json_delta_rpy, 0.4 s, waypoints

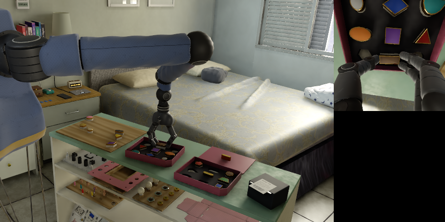R 726 -345 43, -1 -1 -100, -14 99 0, 50, tips 0 -36 176, 15 36 178, -15 36 178. Base. Camera -597 -1172 798, 80 49 -35, 53 -84 5

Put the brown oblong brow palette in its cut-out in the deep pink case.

{"arm": {"position": {"x": -0.2, "y": 0.4, "z": -3.1}, "rotation": {"roll": 0.1, "pitch": -0.1, "yaw": 0.0}, "grip": 0.32, "thumb": {"thumb_x": 0.0, "thumb_y": -0.3, "thumb_z": -0.1}, "index": {"index_x": 0.0, "index_y": 0.3, "index_z": 0.0}, "middle": {"middle_x": 0.0, "middle_y": 0.0, "middle_z": 0.1}}, "base": {"forward": 0.0, "left": 0.3, "turn_left": 0.0}}
